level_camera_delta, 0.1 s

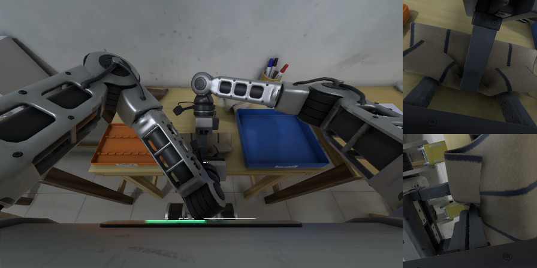R 7 401 200, -1 76 -65, 1 65 76, 2. L 9 416 198, 1 64 77, 100 0 -1, 80. Base. Head 0 56. Camera 441, 0 83 56, 100 0 0

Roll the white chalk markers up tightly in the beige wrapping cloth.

R500504501503500500498 L500500501500500500500 B500500500 E499499
